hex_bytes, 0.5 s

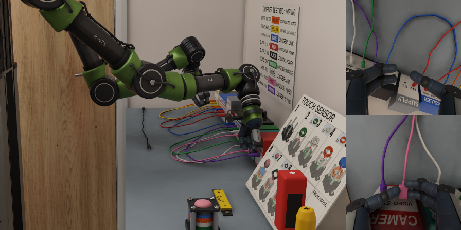R 248 482 1504, 0 100 -1, -23 1 97, 9, tips 0 -14 128, 12 11 130, -12 13 131. L 112 415 1876, 30 95 4, -41 9 91, 23, tips 0 21 129, 12 -19 130, -12 -19 131. Base. Camera 527, 0 23 97, 100 -1 0

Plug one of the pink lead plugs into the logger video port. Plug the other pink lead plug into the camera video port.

A0B8496757F37FA801D5880075884880089E82F8008A18328048047FB800800800D5480080080080080080080080C800800800800
